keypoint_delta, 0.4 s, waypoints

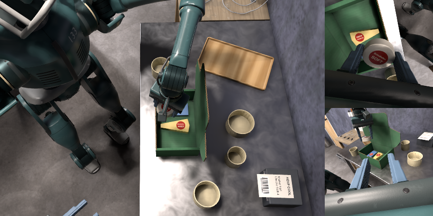R -180 806 79, 68 19 71, 72 0 -69, 35. L 17 907 409, -9 100 4, -86 -10 49, 57. Base. Camera 1971, 1 91 41, 100 -1 0

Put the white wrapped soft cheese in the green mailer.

R500500500 L492579434531507509536491542 B500500500
